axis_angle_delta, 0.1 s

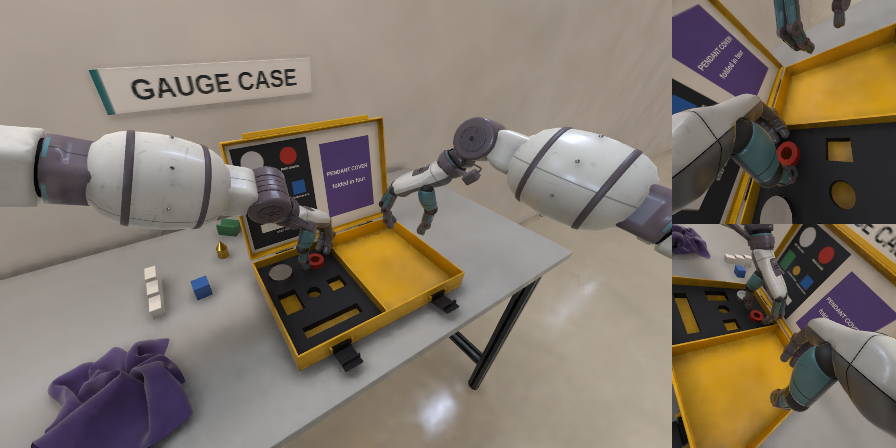R 829 -180 131, 0 -1 -100, 44 90 -1, 55, tips 22 20 153, 30 96 154, 6 96 154. L 803 50 55, 0 0 -100, -86 51 1, 53, tips 21 -21 153, 33 -94 154, 9 -95 155. Base. Head 0 35. Camera 239 0 541, 82 0 -57, -1 -100 0

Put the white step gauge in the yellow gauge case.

right position: 0.0 0.0 0.0; gripper: 5.5; thumb: 0.0 0.0 0.0; index: 0.0 0.0 0.0; middle: 0.0 0.0 0.0
left position: -0.2 0.2 3.9; rotation: -0.12 -0.97 -0.19 0.1; gripper: 5.4; thumb: 0.0 0.0 0.0; index: 0.0 -0.1 0.0; middle: 0.0 0.0 0.0
base: 0.0 0.0 0.0
